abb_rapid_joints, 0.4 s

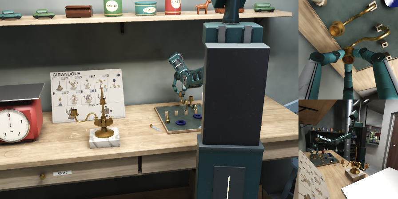R joints -21 59 50 -37 -88 -118, 674 160 117, 6 1 -100, -70 71 -4, 20, tips 0 -17 151, 16 9 152, -16 9 151. Torso joints 662. Base. Camera -1246 215 761, 94 7 -34, 7 -100 -1
MoveAbsJ [-21.5,59.2,49.9,-37.1,-87.8,-117.6], vmax, fine, tool0;
g_MoveTo 20.3;
Set_thumb [0.0,-17.5,151.2];
Set_index [16.3,9.4,152.0];
Set_middle [-16.4,9.5,151.1];
Set_torso [662.2];
Set_base [0.0,0.0,0.0];

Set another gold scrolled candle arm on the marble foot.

MoveAbsJ [-22.9,59.4,52.6,-34.7,-88.3,-109.3], vmax, fine, tool0;
g_MoveTo 5.7;
Set_thumb [0.0,6.2,137.4];
Set_index [-14.4,-9.4,128.3];
Set_middle [12.6,-7.5,130.1];
